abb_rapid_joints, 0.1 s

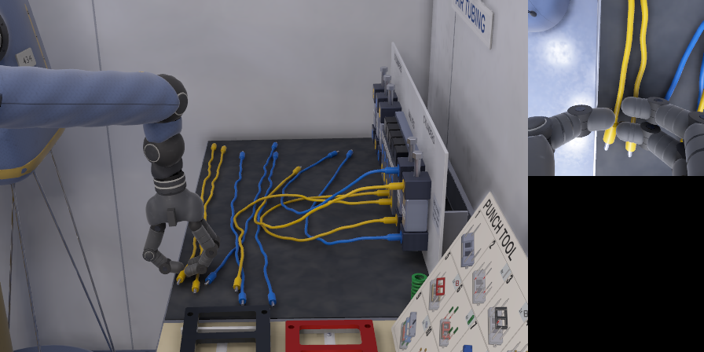R joints 112 69 -126 132 -73 -10 149, 538 -418 15, 9 -4 -100, 100 3 9, 3, tips 0 -13 158, 15 15 159, -15 11 160. Torso joints 648. Base. Camera 774 -1791 821, -5 91 -40, 100 4 -3
MoveAbsJ [111.8,69.0,-125.5,132.4,-73.3,-10.0,148.8], vmax, fine, tool0;
g_MoveTo 3.4;
Set_thumb [0.0,-12.8,157.9];
Set_index [15.2,15.1,159.3];
Set_middle [-15.2,11.3,159.6];
Set_torso [648.4];
Set_base [0.0,0.0,0.0];

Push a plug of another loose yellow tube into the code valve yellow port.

MoveAbsJ [113.3,69.2,-124.4,133.0,-75.1,-8.2,149.4], vmax, fine, tool0;
g_MoveTo 0.0;
Set_thumb [0.0,-11.3,156.4];
Set_index [15.2,14.1,159.3];
Set_middle [-15.2,9.2,158.8];
Set_base [0.1,0.0,0.0];
